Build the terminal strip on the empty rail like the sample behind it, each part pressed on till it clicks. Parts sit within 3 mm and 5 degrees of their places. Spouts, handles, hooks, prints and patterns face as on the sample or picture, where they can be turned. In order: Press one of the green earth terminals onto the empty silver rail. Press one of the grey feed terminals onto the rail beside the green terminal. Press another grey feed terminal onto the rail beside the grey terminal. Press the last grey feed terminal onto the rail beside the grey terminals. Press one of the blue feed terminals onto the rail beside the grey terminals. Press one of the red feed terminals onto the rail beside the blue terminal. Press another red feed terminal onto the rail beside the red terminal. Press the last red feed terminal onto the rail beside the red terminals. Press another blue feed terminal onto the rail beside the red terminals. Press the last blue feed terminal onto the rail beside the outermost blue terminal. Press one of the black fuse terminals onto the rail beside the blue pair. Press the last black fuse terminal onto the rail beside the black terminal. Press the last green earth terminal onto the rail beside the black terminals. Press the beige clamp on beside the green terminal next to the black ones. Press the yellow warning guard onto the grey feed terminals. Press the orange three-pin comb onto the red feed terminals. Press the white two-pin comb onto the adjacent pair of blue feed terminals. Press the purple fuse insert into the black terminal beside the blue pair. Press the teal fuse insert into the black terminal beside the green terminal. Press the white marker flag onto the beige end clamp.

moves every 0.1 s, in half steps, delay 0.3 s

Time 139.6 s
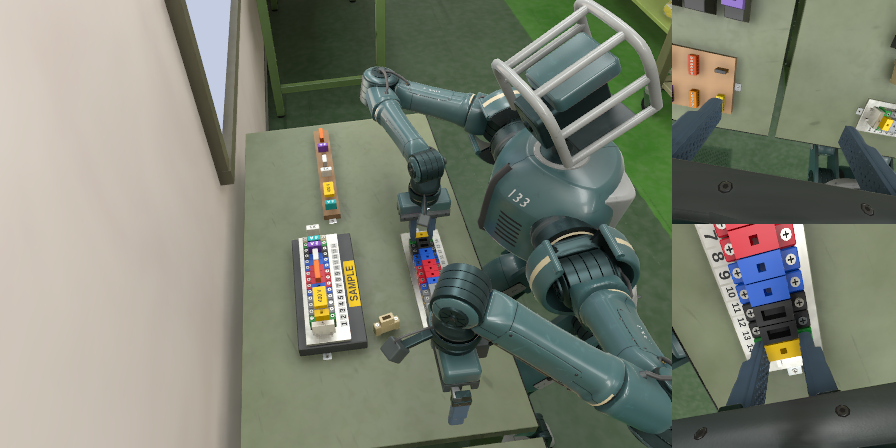C547 R530748465500600499401500489029e509692538 L523692346499600501492499600110e586672323

R501524502
R501512504
R501504502
R501500502
R501498502
hold
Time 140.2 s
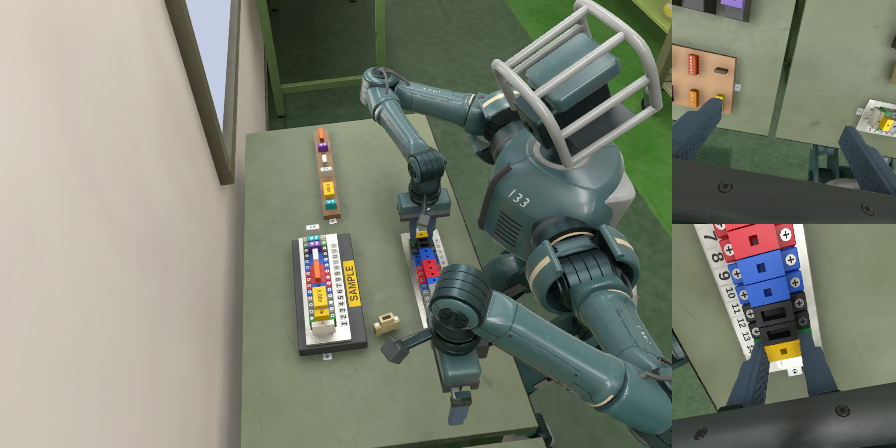C547 R530748465500600499401500489029e509692538 L522692346499600501492499600110e586672323

hold
R501498502501500497515
hold
R501500502
R500502500
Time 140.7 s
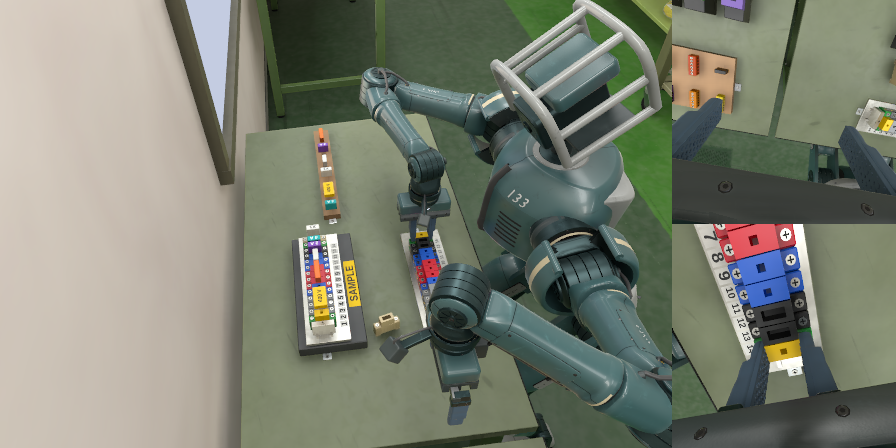C547 R530748466500600499401500489034e509692538 L522692346499600501492499600110e586672323

hold
hold
R498480494500500500503
R494462483500498500500
R482462458501494502500
R469474430501492502500
